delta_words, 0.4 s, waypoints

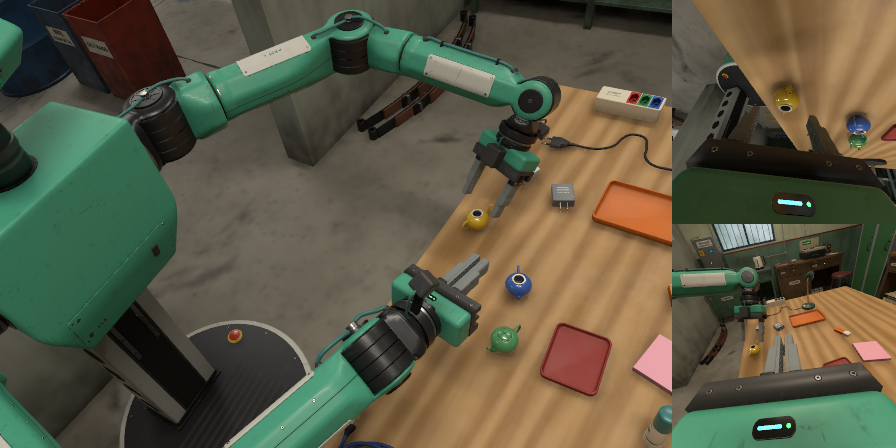R 74 622 448, 69 19 70, 71 -1 -70, 4. L 129 766 706, -48 84 -27, 49 1 -87, 70. Camera 829, -15 73 66, 98 20 0

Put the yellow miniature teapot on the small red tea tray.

R right 0 close 4 L left 10 down 43 near 7 cw 1
